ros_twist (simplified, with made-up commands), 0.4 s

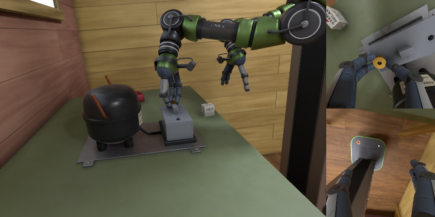R 160 -156 911, 0 0 -100, 26 -97 0, 126, tips 0 -75 146, 12 74 147, -12 74 147. L 475 79 938, -3 -5 -100, 53 85 -5, 18, tips 0 18 144, 12 -18 146, -12 -17 146. Base. Camera 564 766 1154, -8 -94 -32, -99 11 -8

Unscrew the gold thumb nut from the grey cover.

right_twist: {linear: {x: 0.000, y: 0.000, z: 0.000}, angular: {x: 0.00, y: 0.00, z: 0.00}}
right_gripper: {position: 0.126}
right_thumb: {thumb_x: 0.000, thumb_y: 0.000, thumb_z: 0.000}
right_index: {index_x: 0.000, index_y: 0.000, index_z: 0.000}
right_middle: {middle_x: 0.000, middle_y: 0.000, middle_z: 0.000}
left_twist: {linear: {x: -0.001, y: 0.001, z: -0.002}, angular: {x: 0.00, y: 0.00, z: 0.00}}
left_gripper: {position: 0.025}
left_thumb: {thumb_x: 0.000, thumb_y: 0.080, thumb_z: 0.038}
left_index: {index_x: 0.000, index_y: -0.070, index_z: 0.026}
left_middle: {middle_x: 0.000, middle_y: -0.065, middle_z: 0.025}
cmd_vel: {linear: {x: 0.000, y: 0.000}, angular: {z: 0.000}}
